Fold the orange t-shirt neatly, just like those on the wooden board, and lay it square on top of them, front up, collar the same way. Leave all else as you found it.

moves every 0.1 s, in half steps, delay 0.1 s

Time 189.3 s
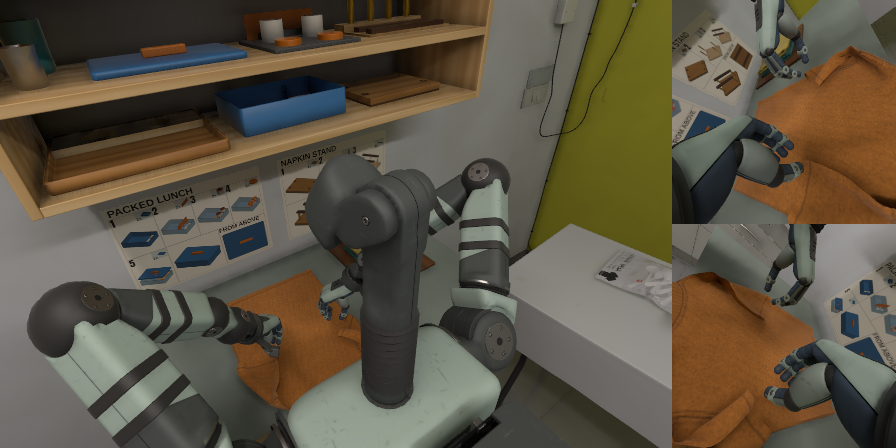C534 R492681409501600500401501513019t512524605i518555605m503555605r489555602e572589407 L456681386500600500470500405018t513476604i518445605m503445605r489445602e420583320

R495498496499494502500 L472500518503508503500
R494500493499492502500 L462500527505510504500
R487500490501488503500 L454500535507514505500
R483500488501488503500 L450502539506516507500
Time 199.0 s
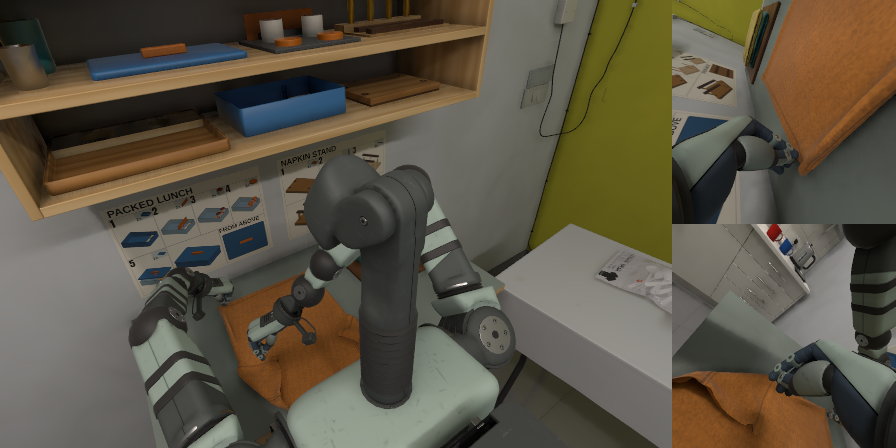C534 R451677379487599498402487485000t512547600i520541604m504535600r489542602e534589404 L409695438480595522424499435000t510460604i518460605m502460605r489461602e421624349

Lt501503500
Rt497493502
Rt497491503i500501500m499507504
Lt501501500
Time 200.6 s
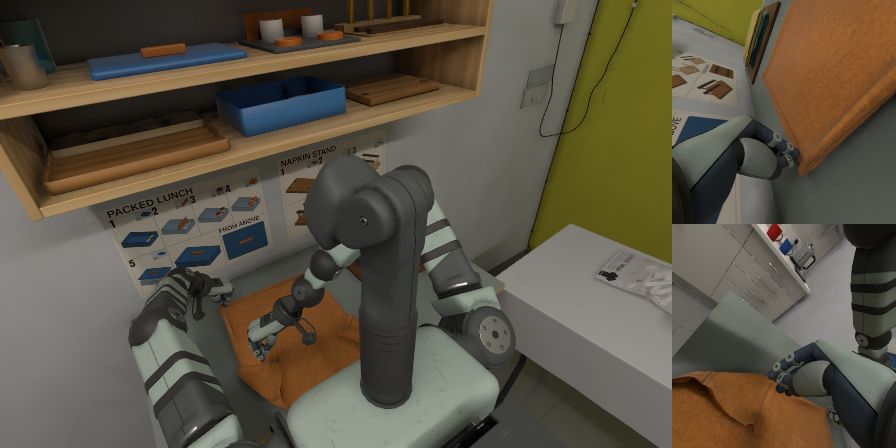C534 R451677379487599498402487485000t513545602i522541604m504535601r489542602e534589404 L409695438480595522424499435000t511462602i519460605m502458605r489458602e421624349

R503500499t495493502i500499499m498507503r500501500 Lt501500500m500499501
R503504503t495485503i501506501m498513504r500508501 L502496496t500507501i502492502m499494501r500494500
R501510507501496498500t495473504i501517502m497523505r499518500 L502494495501500498500t500517501i502483503m500485501r500487500
R501516512501494498500t495468504i500523501m499528504r500520500 L501492494499502497500t500522501i502478502m500482500r500484500
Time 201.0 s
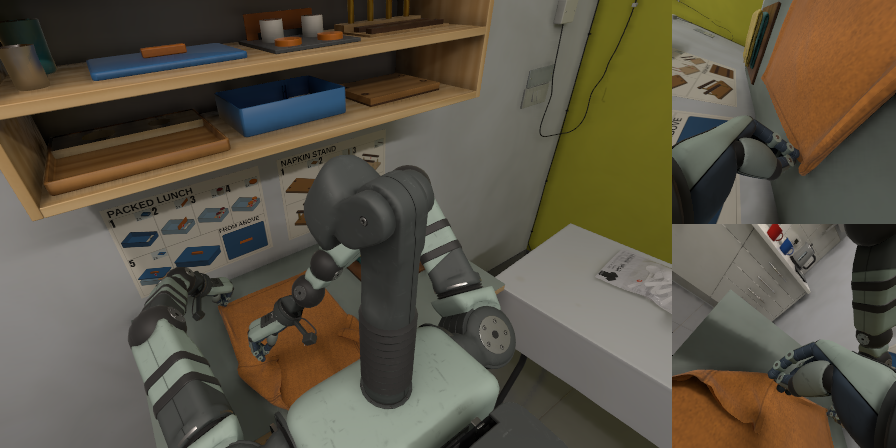C534 R452678379487599498402487485000t512543602i523544604m503539602r489546603e534589405 L409695438480595523424499435000t510464603i519459605m501455606r489455602e420624349

R503522514501492498500t496474501i498519500m500520501r501514499 L501492494497502497500i501480502r501489500
R504526517502492496500t500487499m501511499r501509499 L501492494497502497500t501509500i500486499m501492499r501491500
R504526517502492496500t502495499i498504500m501504500 L500492491498500495500i498495498m501497500
R505526513500490496500i498501500r500503500 L500494489498500495500t501500501r500497500
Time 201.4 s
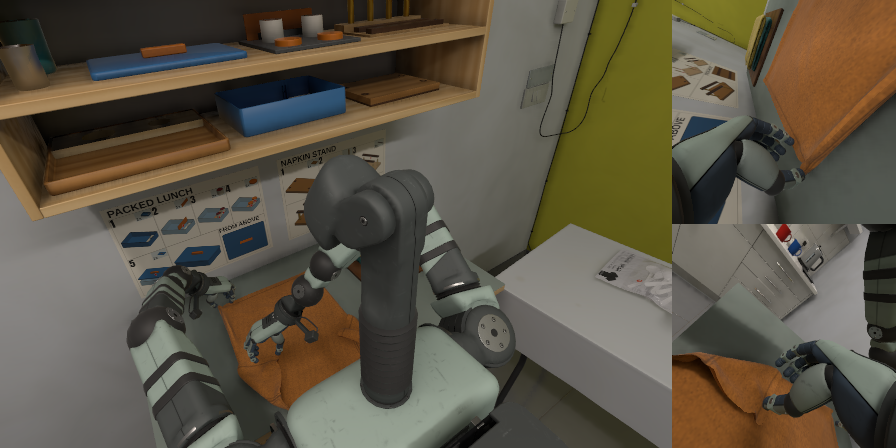C534 R452683383490599498403490479039t508513605i522565605m502564605r490563602e533593407 L409693437483596521423500436032t511483603i521437607m502439605r490440602e420624349

R503526512502490496500t502500500i498500500 L499498488497502497500t501500501i498501499
R501526512502490496500t502500500i498500500 L501502487496502494500
R502524510502492496500 L501504487495502491500t501499500i499501500
R504524506502494496500 L500506489495504491500t501499500m501501499
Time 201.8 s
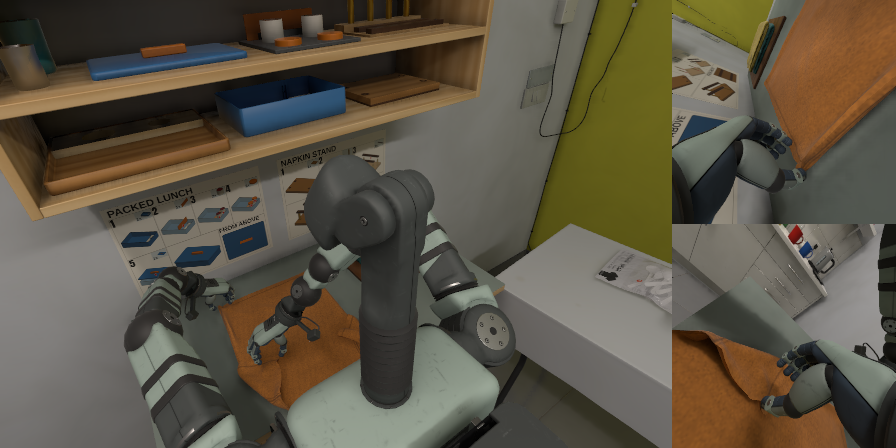C534 R452689386493600498404493472040t510513605i519566605m503565605r489565602e531597409 L409693435488597519423503437033t512484604i518438606m503438606r490439602e419625348

R502522505501494498500t501500500 L502508490494502493500
R503522503i499499500 L503508493
R503520503500500500500 L506510496
R503518503t501501500m501500500 L503512497
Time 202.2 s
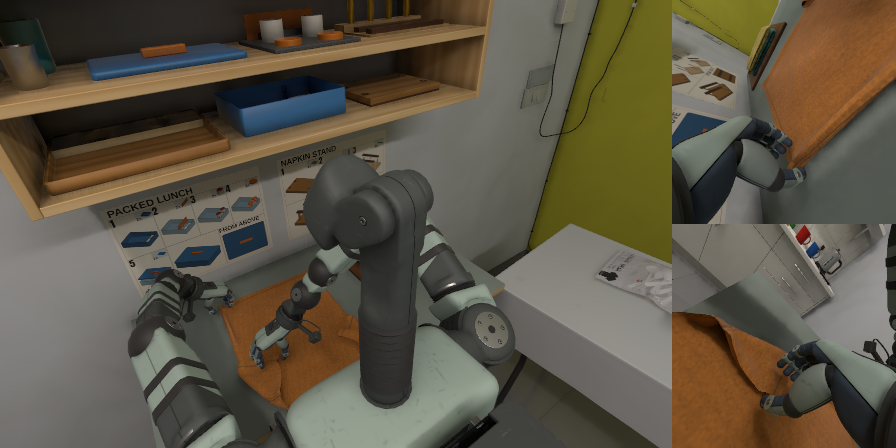C534 R453694387495600498405495468040t511513605i518565605m503565605r489565602e530600410 L409696433492598516422504438031t512483604i518439606m504439605r490439602e419629348

R502514501 L503512497
R503510499 L503510497
R503506499 L503506497
hold
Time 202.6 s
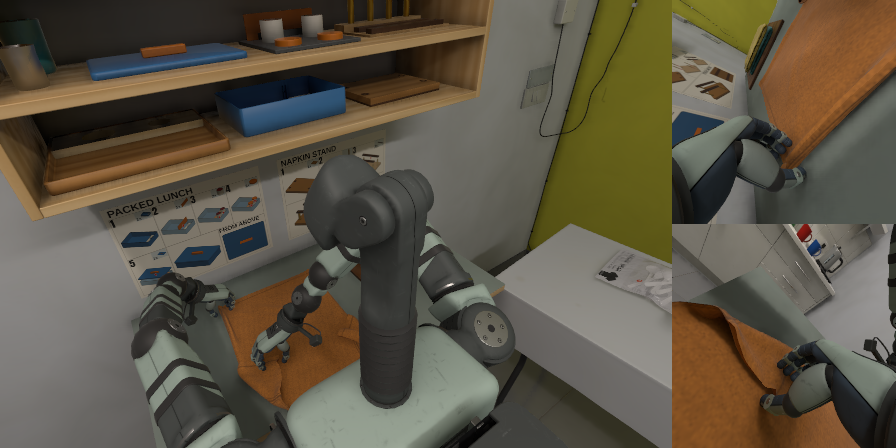C534 R453698388495600498405495469039t512513605i518565605m504565605r489565602e529603411 L409699433492598516422504438031t512483604i518439606m504440605r490439602e419631349

R501500498
Li500500499
hold
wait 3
L502498495
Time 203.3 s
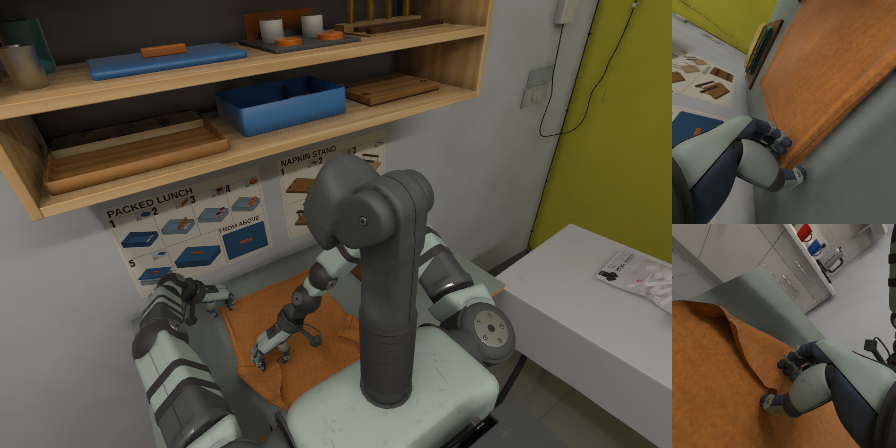C534 R453698388495600498405495468039t512514605i518565605m504565605r489565602e528603411 L409699433492598516422504438031t512483604i518439605m504440605r490439602e419632349

hold
hold
R499500497r500499500 L505500498r500501500
R497502497t501504500i500496500m500496500r500496500 L506504501t500496500i500503500m500503500r500505500
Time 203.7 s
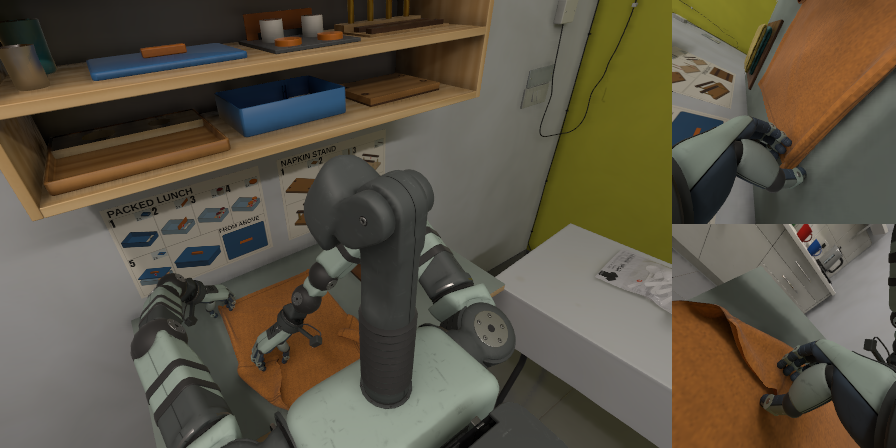C534 R453698388495600498405495468039t512514605i518565605m504565605r489565602e528603411 L409699433492598516422504438031t512483604i518439605m504440605r490439602e419631348

R497502497t501505500r500495500 L506504501m500504500r500506500
R496500498i500496500m500495500r500495500 L507502499t500495500i500503500r500506500
R496500498t500505500i500496500m500495500r500495500 L507502499t500496500i500503500m500504500r500506500
R496500498t500504500i500496500m500495500r500495500 L506502501t500496500i500503501m500504500r500506500
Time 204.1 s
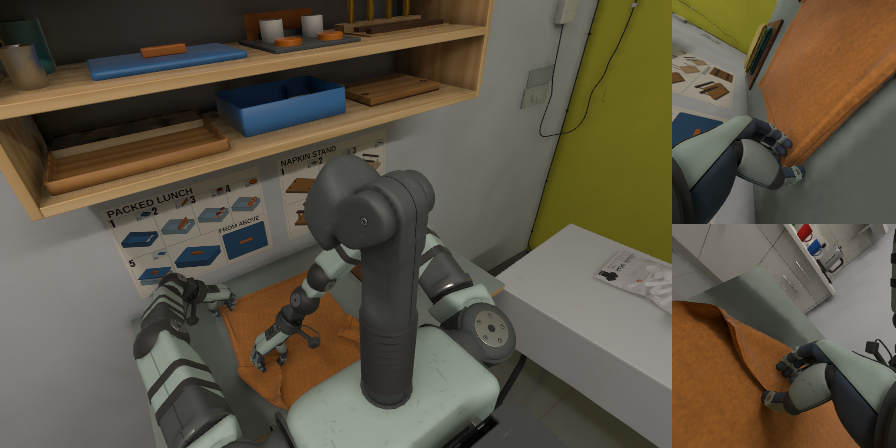C534 R452698387495600499405495468030t513518605i518561605m504561605r489560602e527604411 L410699434492598516422504438023t512479604i518443605m504443605r490445602e420632349

R496498498t500504500i500496500m500495500r500495500 L506502501t500496500m500504500r500506500
R497498497t500505500i500496500m500495500r500495500 L507502499t500496500i500503501m500504500r500506500
R495500496t500505500m500495500r500495500 L507504499t500496500i500504500m500504500r500506500
R495500498t500505500i500496500m500495500r500495500 L506504501t500496500i500504500m500504500r500506500
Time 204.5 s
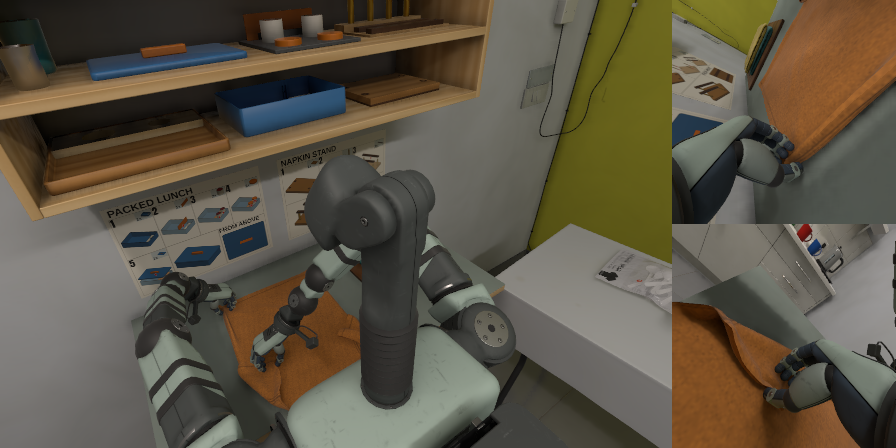C534 R451698387495600499405495468020t513523605i518556605m504555605r489554602e526604410 L411699435492598516422504438015t512475604i518447605m504448605r490452603e420632349

R496498498t500505500m500495500r500495500 L506504501t500495500i500504500m500504500r500506499
R496498498t500505500i500496500m500495500r500495500 L507502499t500495500i500504500m500504500r500506499
R496500498t500505500i500496500m500495500r500495500 L503500497t500495500i500503500m500504500r500506500
R497500497t500505500m500495500r500495500 L502498496t500495500i500504500m500504500r500504500
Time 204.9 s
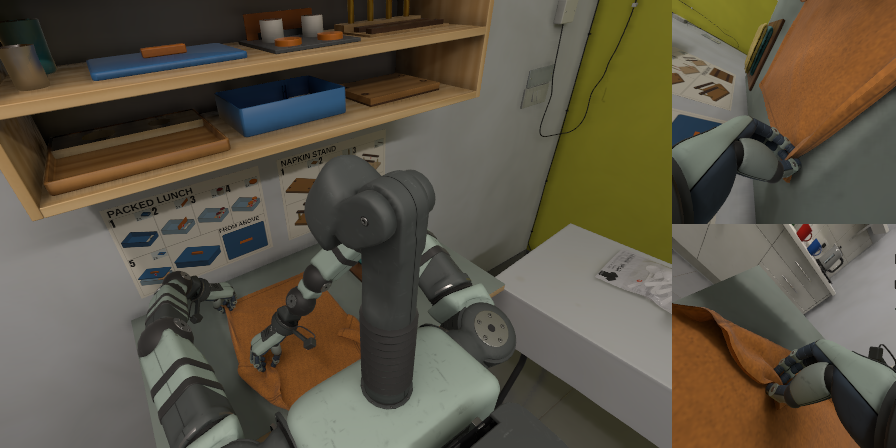C534 R449698387495600498405495469010t513528605i518552605m504549605r489548602e525604410 L412699435492598516422504438005t513470605i518452605m504453605r490459602e421632350

R497496497t500506500i500496500m500495500r500495500 Lt500495500m500505500
R501494498t500506500i500496501m500495500r500494500 Lt500494500i500505500m500505500
Rt499506499i500496500m500495499r500494500 Lt500493500i500505500m500506500
Rt499508499i500494500m500494499r500495500 Li500506499m500507499
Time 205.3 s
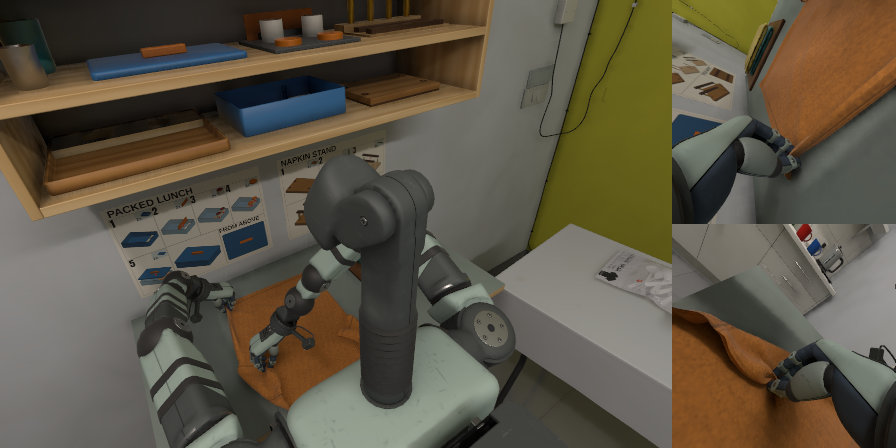C534 R449698386495600498405495468002t513532606i518549606m504545606r489542603e525604409 L412698435492598516422504438001t513468606i518454606m503456606r490462602e421632350

Rt499509499i500493499m500493499 Lt500496499i500508498
Rt500504499i500493499 Lt500488497
Ri499492497m500497498 Lt501481494i499510496m501507496
Rt500512497i499495498m500496497 Lt501475492i498512495m501508496
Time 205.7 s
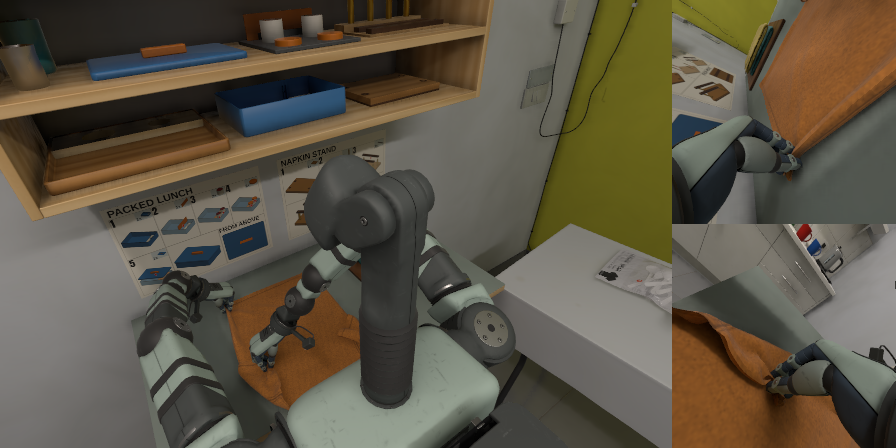C534 R449698386495600498405495468001t513530607i518545606m503542607r489538603e525604410 L411698435492598516422504438000t513470607i519456606m503458607r490462602e421632350

Rt501520495i499493498m500495497 Li498513495
Rt501525492i499491497m501493497 Lt501476492
Rt502525492i499489496
Lt501475492m501510495
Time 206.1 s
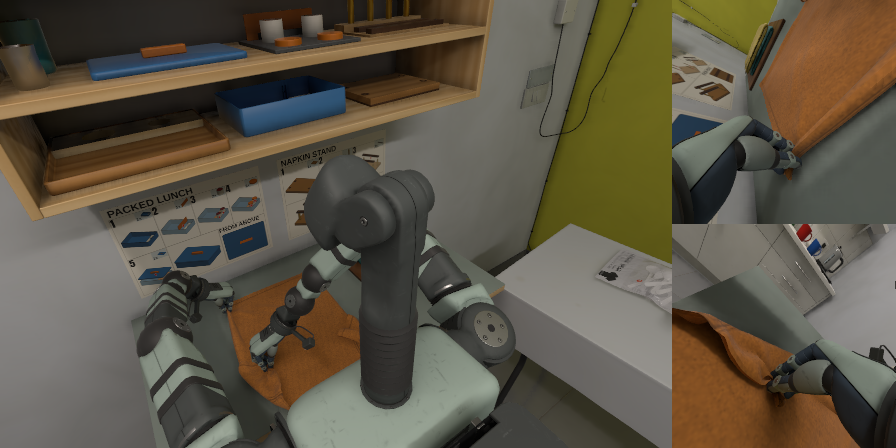C534 R449698386495600498405495468000t513532606i518545606m503543607r489538603e525604410 L411698435492598516422504437000t514468606i520456606m503457608r490462602e421632350

hold
hold
R501496498
R499492497
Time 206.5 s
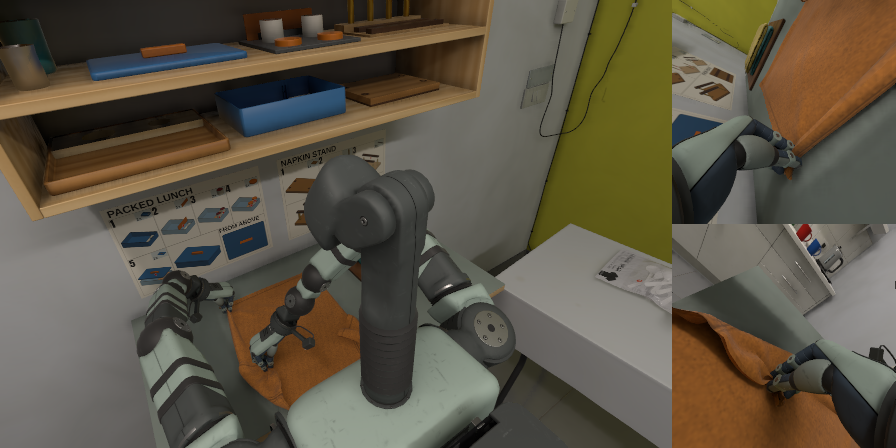C534 R449698387495600498405495469000t513532606i518545606m504543607r489538603e525604410 L411698435492598516422504437000t514468606i521456606m505457608r490462602e421632350

R500486496499502502500
R501482494499504502500
R500478491 L504500495
R500476491499504502500 L504498495
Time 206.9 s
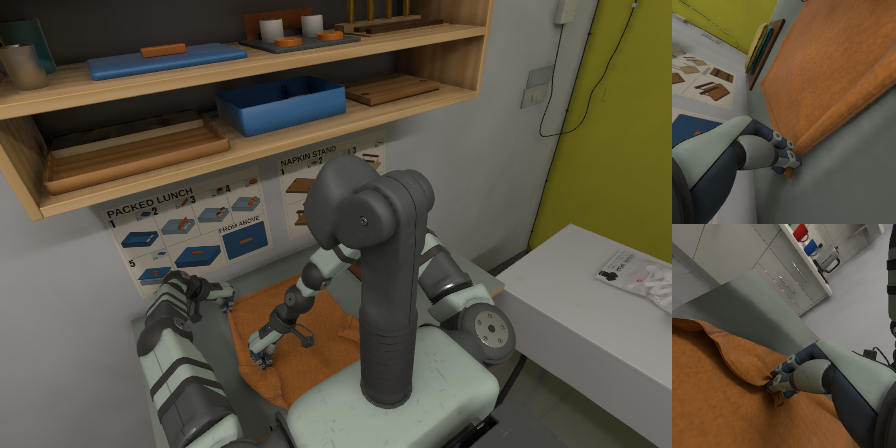C534 R448694386494600498405494470000t513532606i518545606m504543607r489538603e526602409 L411698435492598516422504438000t514468606i521456606m505457608r490462602e421632350

R502474490499506502500 L503498497
R502472490498508504500e511490500 L503496497
R500472489500508504500e511490500 L503494497
R503474488501508503500 L503494497
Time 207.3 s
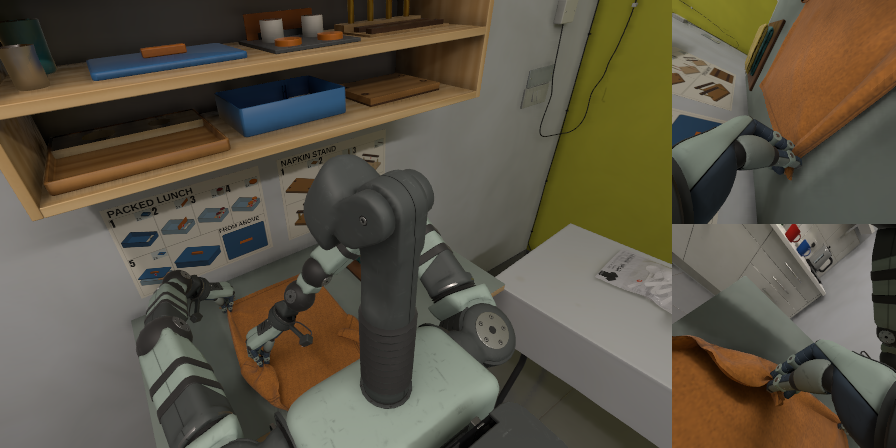C534 R448689384492600498404491475000t513532606i518545606m504543607r489538603e528598408 L412698435492598516422504438000t514468606i521456606m505457608r490462602e421631350

R504472486498510504500 L507492499500502504500
R505472489498510504500 L506490501500502509500
R505474489498508504500 L510488502500500511500
R505474489500508504500 L513486501499500513500
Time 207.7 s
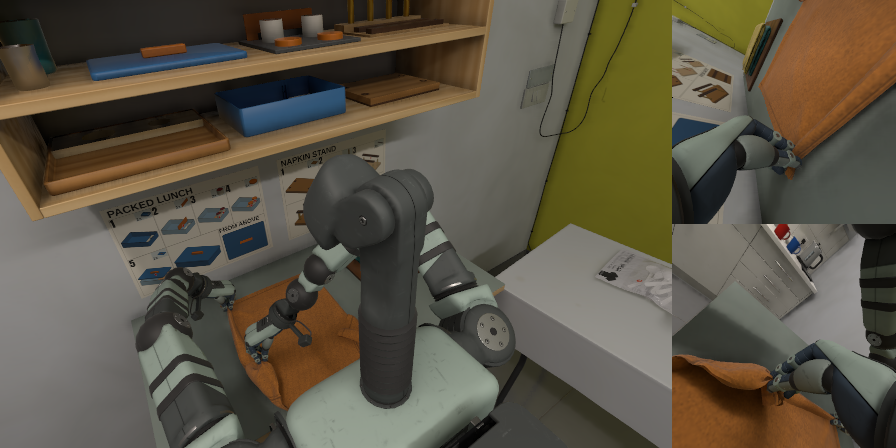C534 R449683381489599498402489482000t513532606i518545606m504543607r489538603e530594407 L412697436488598516421500438000t514468606i521456606m505457608r490462602e421629350

R507476490500508504500 L513486501499500513500
R508476491498508504500 L514486504500500511500
R510476493499510502500 L514488504499500513500
R513476499501510503500 L515488505498502514500
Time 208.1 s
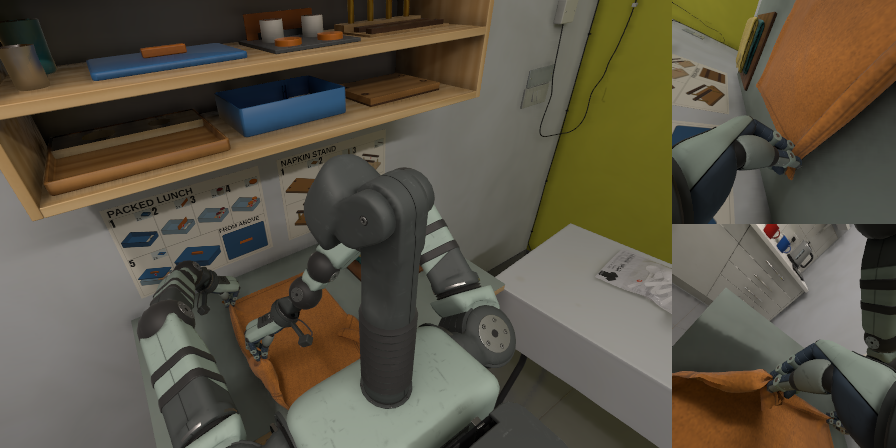C534 R450677379486599498402486488000t513532606i518545606m504543607r489538603e532591405 L414694437479597515422493438000t514468606i521456606m505457608r490462602e424623351

R517478501501510503500 L517484505498502514500
R521478503499510502500 L517486505499500513500
R521482503499508502500 L515488505499500513500
R516486503499506502500 L512488503500500511500
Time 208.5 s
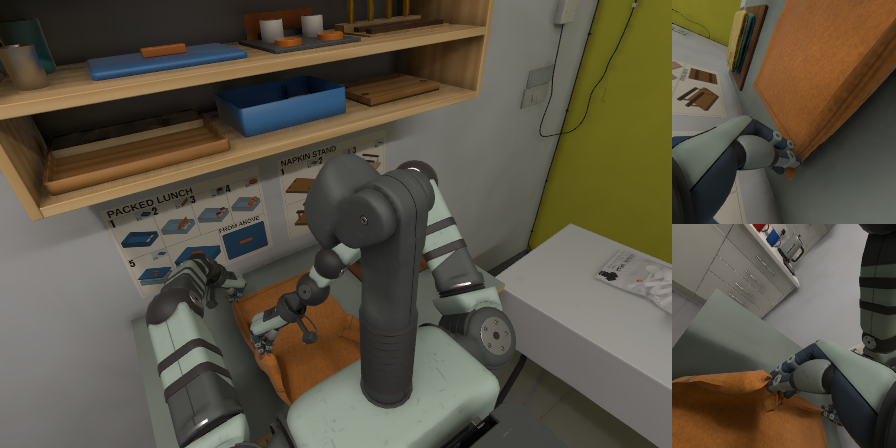C534 R453673380484599499401484496000t513532606i518545606m504543607r489538603e537586403 L417692438469594514423484439000t514468606i521456606m505457608r490462602e428617353

R513490501501504503500 L510492502499500506500
R508492501502504501500 L508494501498502504500
R504496500500502500500
hold
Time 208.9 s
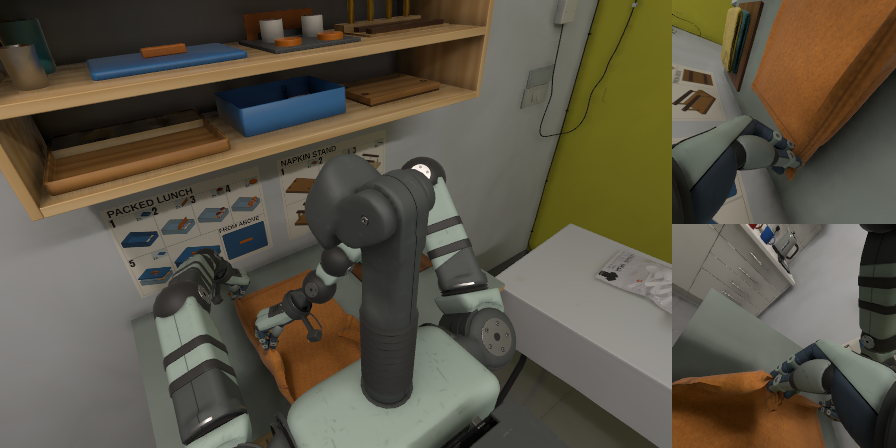C534 R456671381483598500402483499000t513532606i518545606m504543607r489538603e540584403 L419690439465593513423479440000t514468606i521456606m505457608r490462602e431615354

L502498496
R501498498
hold
hold
hold
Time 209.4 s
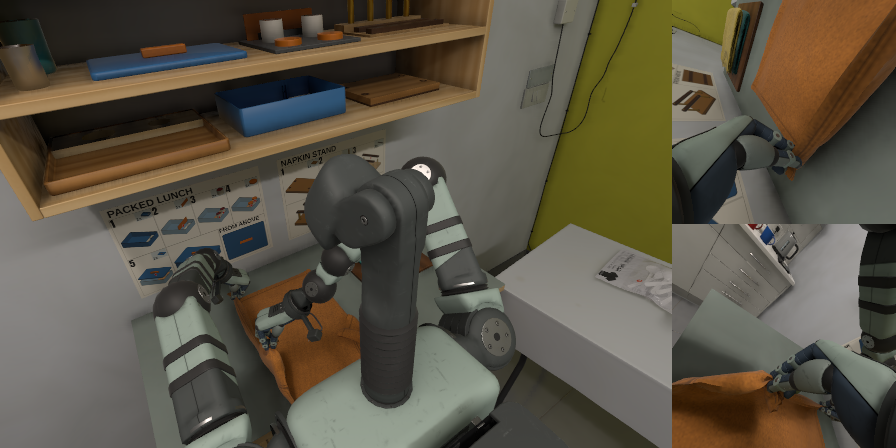C534 R456671381483598500402483499000t513532606i518545606m504543607r489538603e540584403 L419690439465593513423479440000t514468606i521456606m505457608r490462602e432615354

hold
R505502502501502498500 L503498499501500503500
R511504505 L504498500500500504500
R516508507499502497500 L506498501499500506500
R519512511500504496500 L508500501499500508500
R525516513501504494500 L508500501498500510500
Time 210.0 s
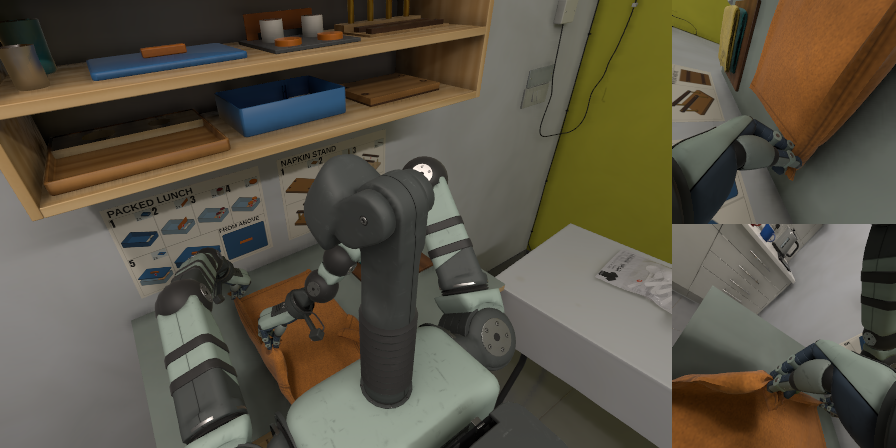C534 R457672382484599500401484500000t513532606i518545606m504543607r489538603e541585403 L419690440462592513424477440000t514468606i521456606m505457608r490462602e433614355

R527516514501504494500 L508498501498500510500
R526518516500506496500 L510498502498502510500
R524520515500506496500 L509500504498502510500
R525522513501504494500 L509500504497500512500
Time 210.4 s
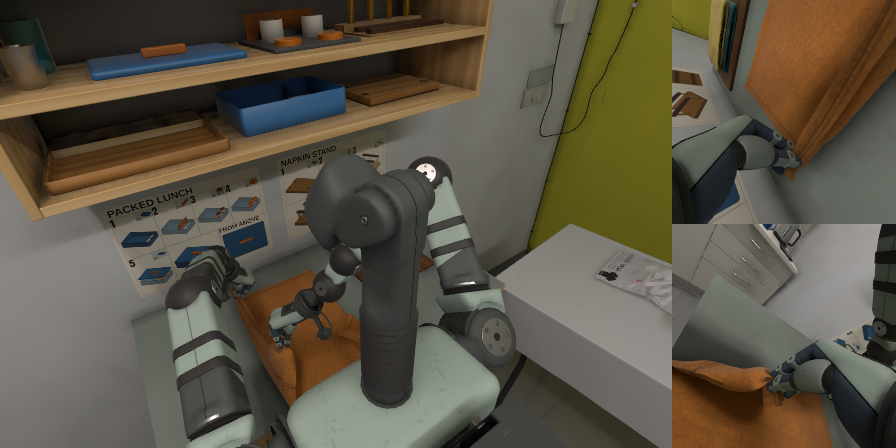C534 R463676386488599501401488504000t513532606i518545606m504543607r489538603e544585405 L421690441456589512425470441000t514468606i521456606m505457608r490462602e437613357

R525522513501504494500 L508502501497500512500
R523522512501504494500 L510502502498502510500
R523522512499504493500 L510502502498502510500
R523524512498504495500 L508504501497502512500
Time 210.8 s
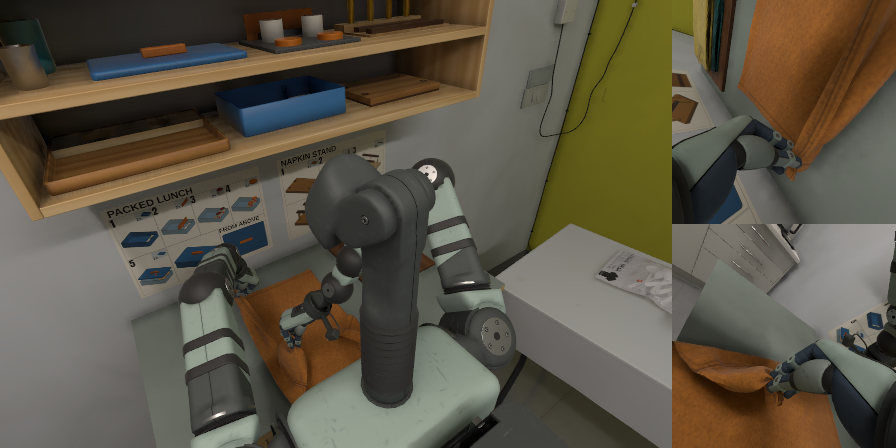C534 R469681389493600501401493507000t513532606i518545606m504543607r489538603e545587406 L423691442449585510427463442000t514468606i521456606m505457608r490462602e442614359

R523524512500504496500e510522517 L510504502498502510500
R521524511500504496500 L510506502498502510500
R519526511500504496500 L508506501498502510500
R518524508500504496500 L506506501496500509500
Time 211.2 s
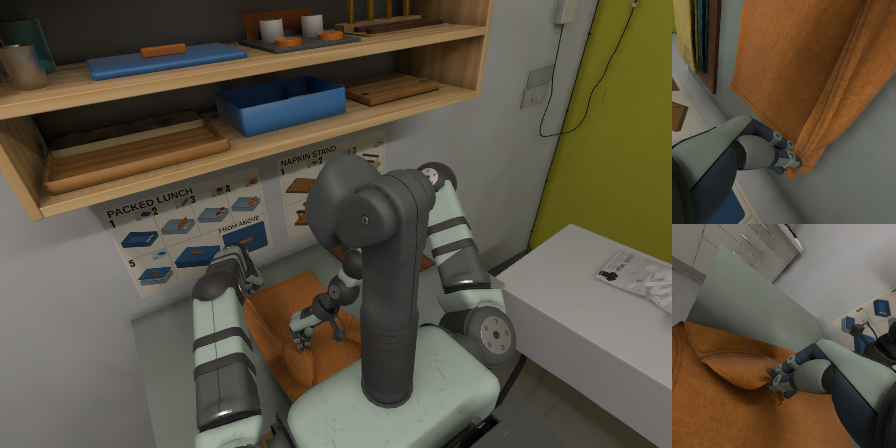C534 R474687392497600500401497510000t513532606i518545606m504543607r489538603e548591410 L424692443442581509430456444000t514468606i521456606m505457608r490462602e446615361

R515522506500504496500 L506506501497500507500
R511516505 L505506498499502506500
R507510503501502498500 L503504497500502504500
R504504500
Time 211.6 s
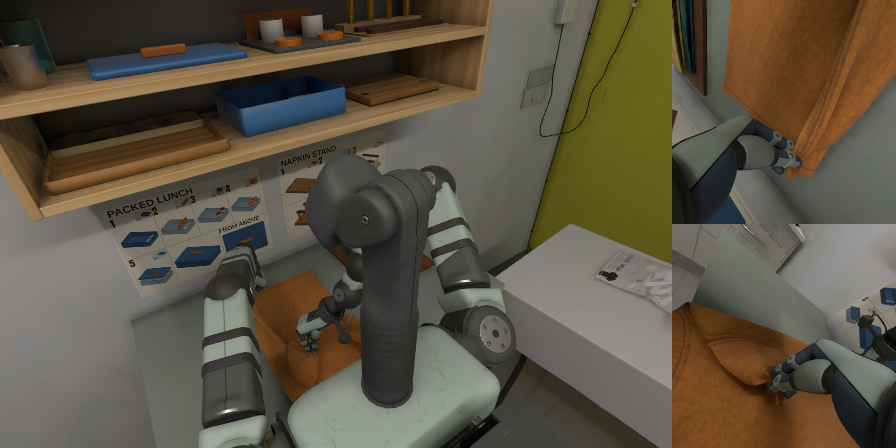C534 R477692395499600500401500513000t513532606i518545606m504543607r489538603e548594411 L426694444437577508432451445000t514468606i521456606m505457608r490462602e450617362

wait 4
L499498497
hold
hold
hold
R497494492
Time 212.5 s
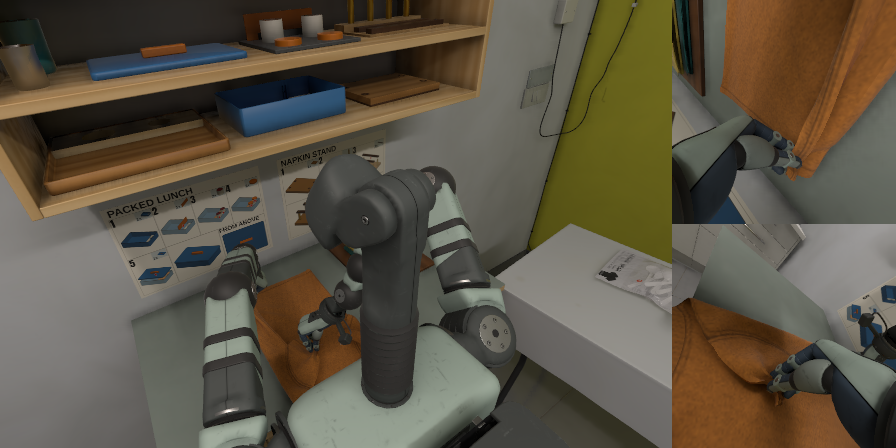C534 R478692395500600500401500513000t513532606i518545606m504543607r489538603e548594412 L425694444437577508432450446000t514468606i521456606m505457608r490462602e450617362

R492488488
R490484483500502500500 L502496496499500502500
R487480479 L503496497
R486480477501504498500 L504496500
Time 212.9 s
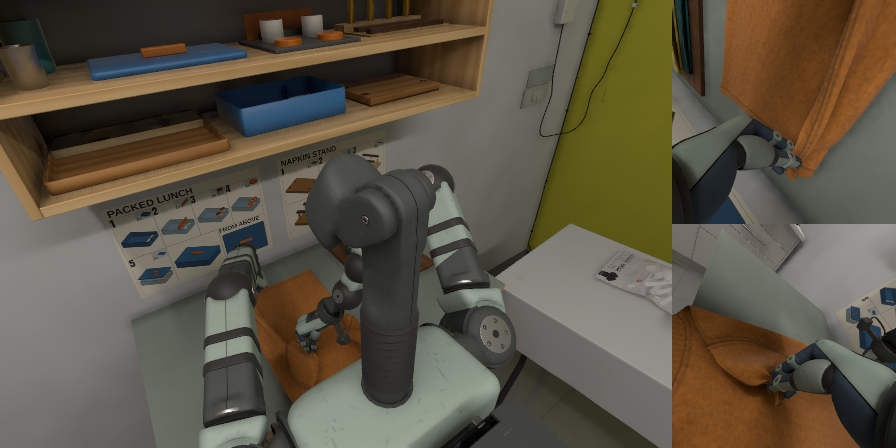C534 R476690393500600500401500514000t513532606i518545606m504543607r489538603e546592410 L426694444436577508433450446000t514468606i521456606m505457608r490462602e450617363

R488482477 L506496501498500499500
R491486481500504500500 L504496500497500501500
R496490485 L504498500
R499494487500504500500 L504498500
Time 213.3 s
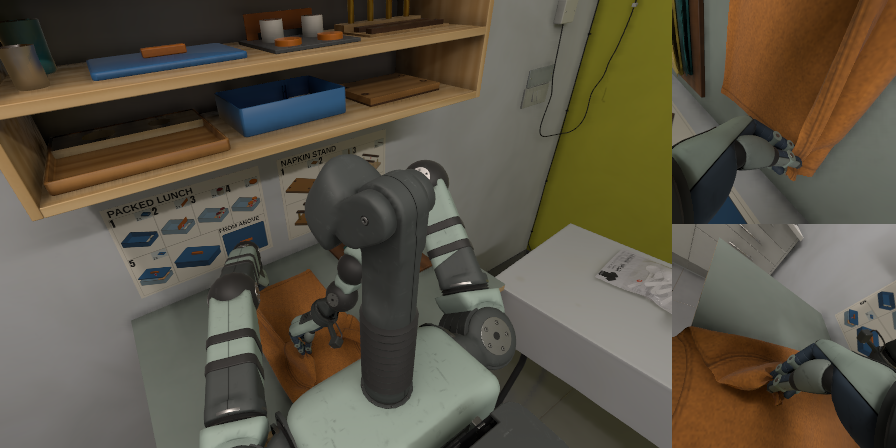C534 R474687389500600500401500517000t513532606i518545606m504543607r489538603e542587406 L427693444436577507433449447000t514468606i521456606m505457608r490462602e451619363

R500496489501504498500 L505498498
R503500493501504498500 L505500498499500502500
R506506496500506496500 L504500500
R511514500498508495500 L506500501
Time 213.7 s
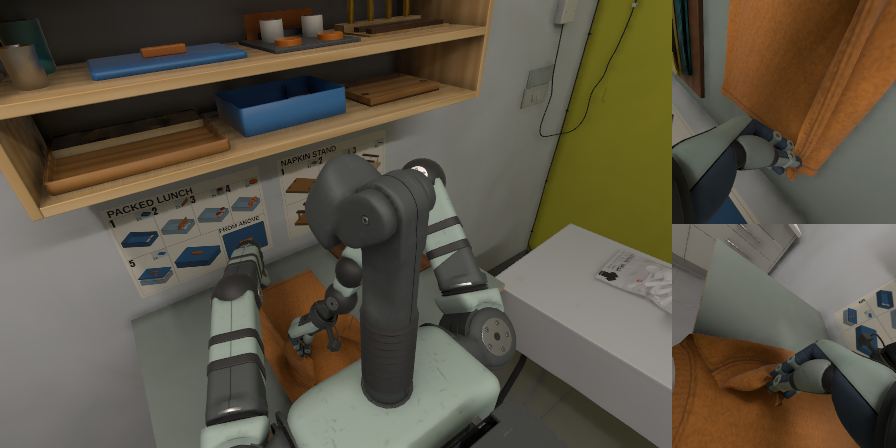C534 R474686387501600500402501519000t513532606i518545606m504543607r489538603e540586404 L427693445435576507433448447000t514468606i521456606m505457608r490462602e452620363

R513518501498506495500 L504500500501502503500
R516522503500506496500 L505502498
R515522505500506496500 L505502498
R514518504500504496500
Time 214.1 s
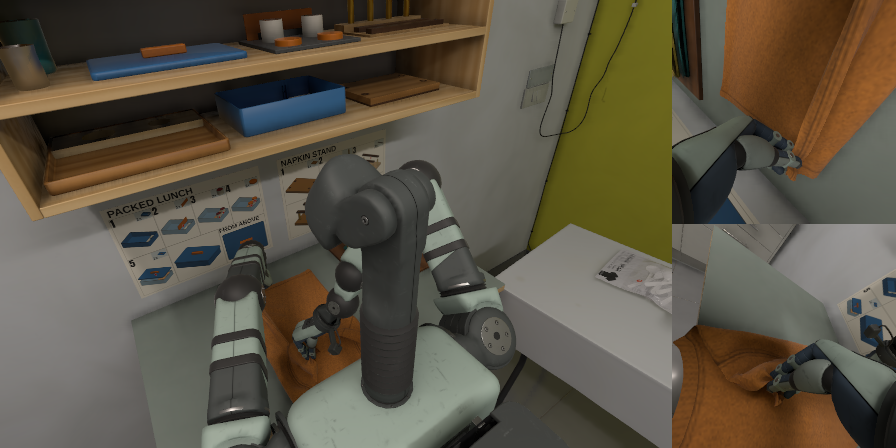C534 R477690387505600499403505524000t513532606i518545606m504543607r489538603e538587404 L429694446434575507434447447000t514468606i521456606m505457608r490462602e453620364

R510512502 L501500498
R507506499
hold
hold
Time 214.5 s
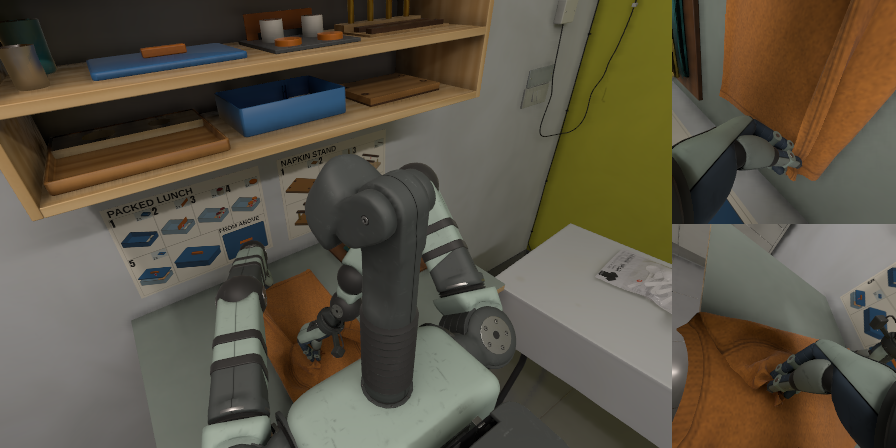C534 R479693388507600498404507526000t513532606i518545606m504543607r489538603e537589405 L429694446434575507434447447000t514468606i521456606m505457608r490462602e454621364

hold
R495494496 L500498496
R490488493501498503500
R485480489500496504500
R480474485501494507500
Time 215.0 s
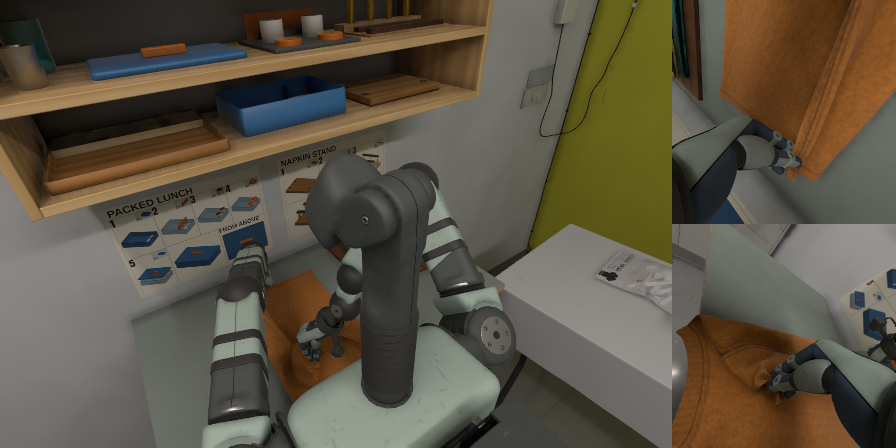C534 R478692388506600499403506525000t513532606i518545606m504543607r489538603e537588405 L429694446434575507434447447000t514468606i521456606m505457608r490462602e454621364

R475472482501494507500
R472470479501492507500
R470470478502492510500
R470472478502492510500
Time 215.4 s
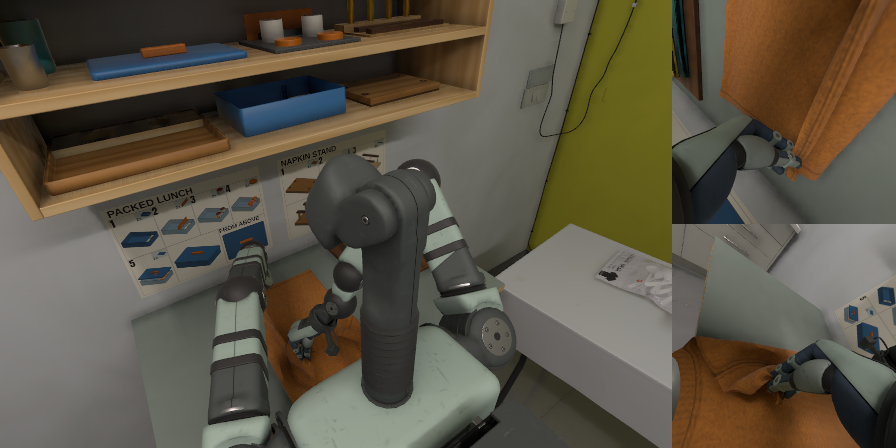C534 R473686385501600500402501520000t513532606i518545606m504543607r489538603e537585402 L429694446434575507434447447000t514468606i521456606m505457608r490462602e454621364

R468472477501490507500
R467470475501490503500
R468472473499490502500
R466476472500490504500e487500494
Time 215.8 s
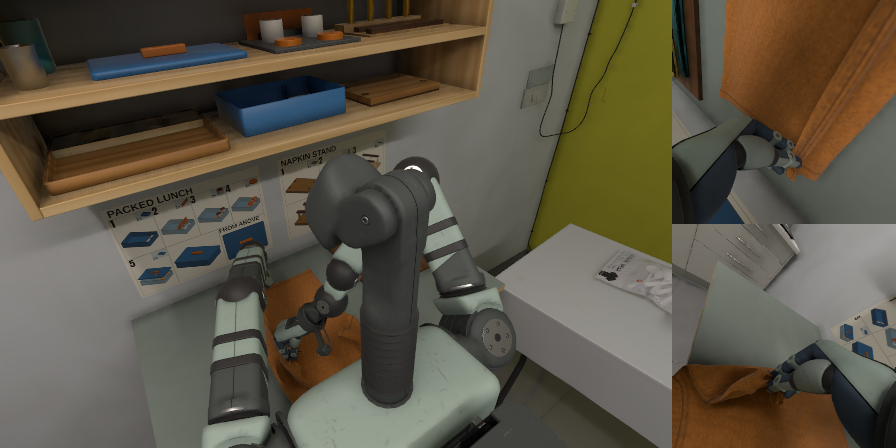C534 R465680380496600501401496514000t513532606i518545606m504543607r489538603e535582399 L429694446434575507434447447000t514468606i521456606m505457608r490462602e454621364

R466484472500492504500e480504496
R468492473500492504500
R469502471499492506500
R468510473499492506500
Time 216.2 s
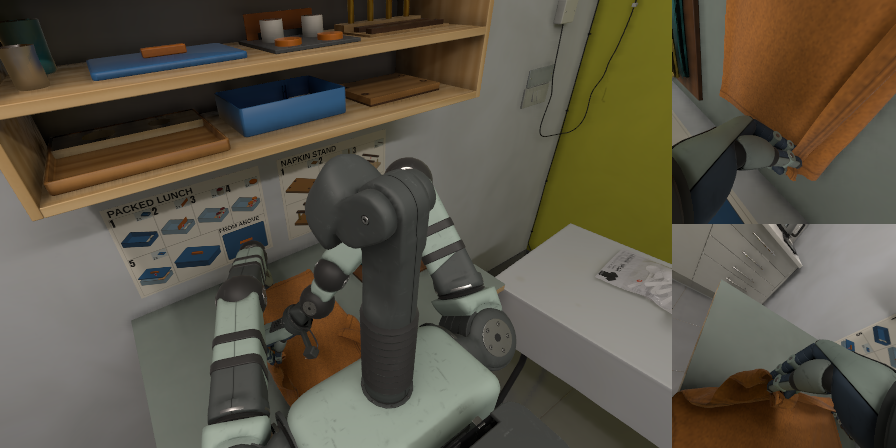C534 R458676374493600500400493507000t513532606i518545606m504543607r489538603e531582397 L429694446434575507434447447000t514468606i521456606m505457608r490462602e454621364

R471516476501492507500
R477518479501494507500
R483516484500496504500
R489512486498498504500
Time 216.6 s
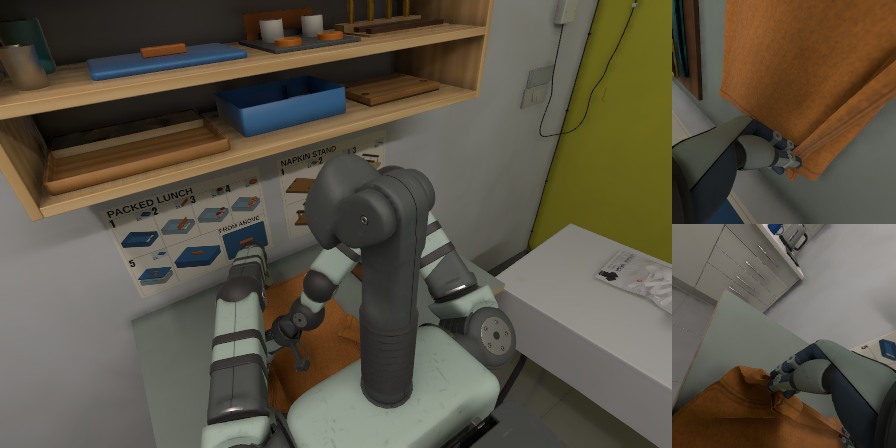C534 R451680370488599500401488501000t513533606i518545606m504543607r489538603e524586396 L429694446434575507434447447000t514468606i521456606m505457608r490462602e454621364

R495506491
hold
hold
hold
hold
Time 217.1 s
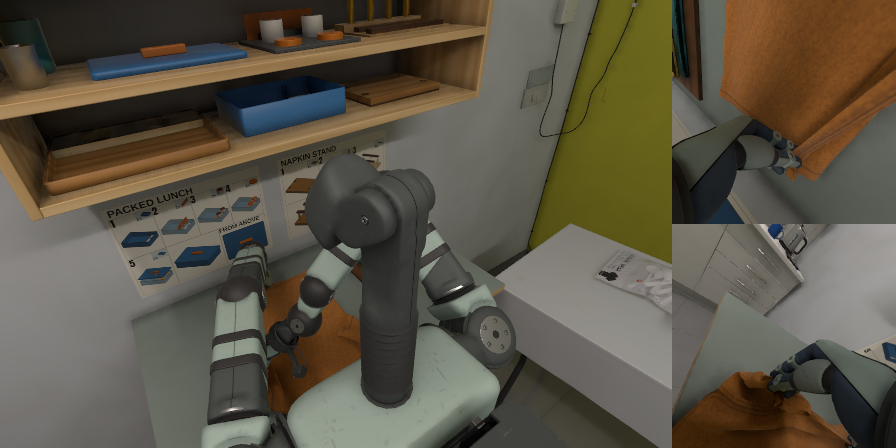C534 R449681368486599500401486500000t513533606i518545606m504543607r489538603e522588396 L429694446434575507434447447000t514468606i521456606m505457608r490462602e454621364

hold
R504494500
R507486503
R512478507501500498500
R516474509501502498500
R520474513501504498500
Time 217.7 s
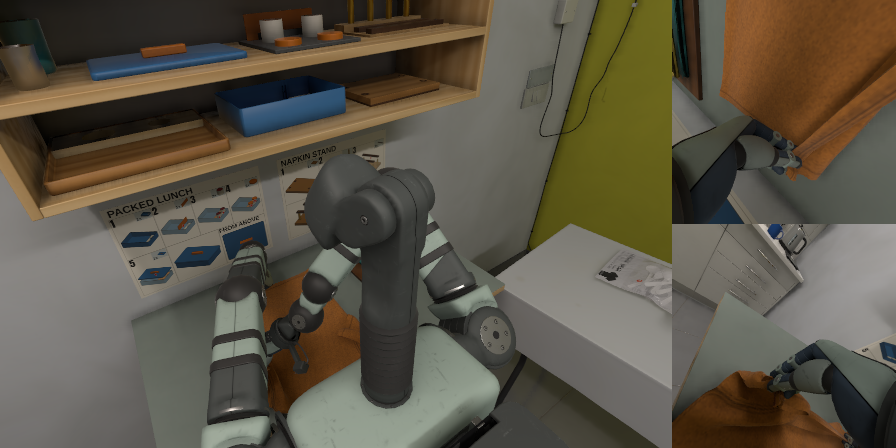C534 R451679369487599500401487500000t513533606i518545606m504543607r489538603e525586397 L429694446434575507434447447000t514468606i521456606m505457608r490462602e454621364

R523474517502504496500
R526480516
R525488518501504498500
R527500518500506496500
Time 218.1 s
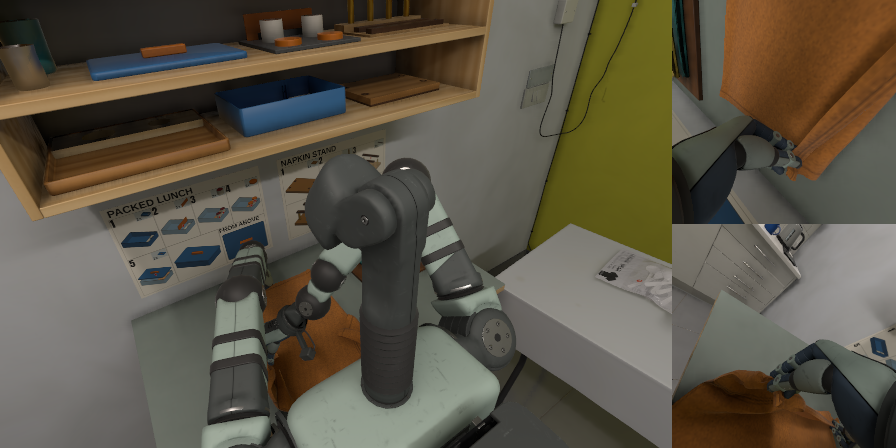C534 R456674373489599501401489503000t513533606i518545606m504543607r489538603e532582397 L429694446434575507434447447000t514468606i521456606m505457608r490462602e454621364

R526508520501506494500
R526514520501506494500
R528520521501506494500
R528524521500506496500
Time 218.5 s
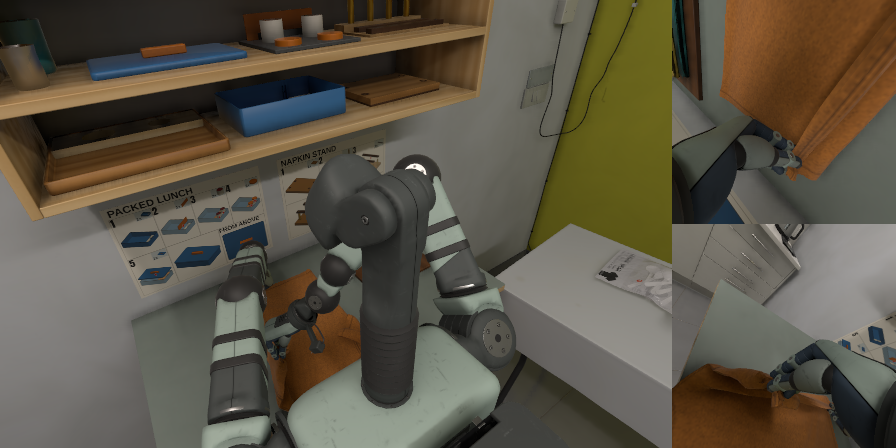C534 R462675378492600501401492507000t513533606i518545606m504543607r489538603e536581398 L429694446434575507434447447000t514468606i521456606m505457608r490462602e454621364

R527526518500506496500
R525526518501508494500e506518520
R525526518501508494500e507518518
R523526517498508495500
